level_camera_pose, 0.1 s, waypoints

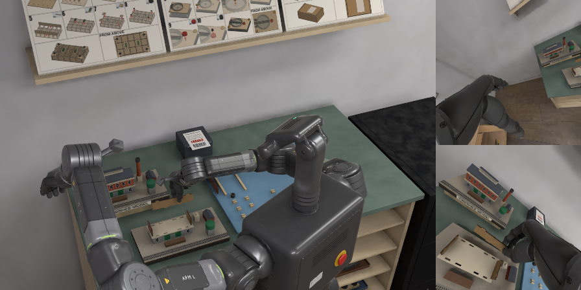R -117 1314 1448, -1 100 0, -39 -1 92, 0, tips 15 41 125, 23 55 125, 6 53 125, -9 41 57, -20 39 54. L -336 954 1034, 1 100 0, 71 0 -71, 96, tips 15 12 123, 21 -106 124, 4 -106 125, -13 -107 122, -28 -104 102. Base. Camera 1454, 1 60 80, 100 -1 0
R471828612499600500461499592000t500500500i500500500m500500500r500500500l500500500 L416738508501600500571500429096t500500500i500500500m500500500r500500500l500500500 B500500500

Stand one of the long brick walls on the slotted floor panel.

R465838608498600500454499589000t502514495i499494497m500494497l501500500 L416738508500600500571500429096
